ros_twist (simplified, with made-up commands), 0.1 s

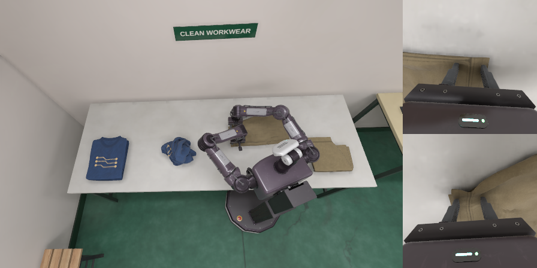R 554 -2 18, -8 3 -100, -34 -94 0, 46. L 421 47 18, 11 -4 -99, 34 94 0, 48. Base. Camera -117 483 1554, 42 -13 -90, -37 -93 -4

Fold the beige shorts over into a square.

right_twist: {linear: {x: -0.006, y: -0.012, z: -0.010}, angular: {x: 0.05, y: -0.01, z: -0.01}}
right_gripper: {position: 0.036}
left_twist: {linear: {x: -0.005, y: -0.012, z: -0.001}, angular: {x: 0.00, y: 0.00, z: 0.00}}
left_gripper: {position: 0.038}
cmd_vel: {linear: {x: 0.000, y: 0.000}, angular: {z: 0.00}}
